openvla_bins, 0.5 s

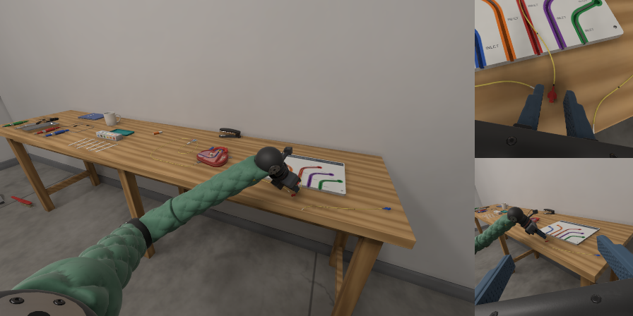R 492 124 259, -38 -35 86, 91 -29 28, 110. L 210 110 786, 53 49 69, 60 36 -72, 28. Camera 499, 0 -89 -45

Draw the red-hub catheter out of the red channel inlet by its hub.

128 128 128 128 128 128 255 134 139 138 128 123 126 64
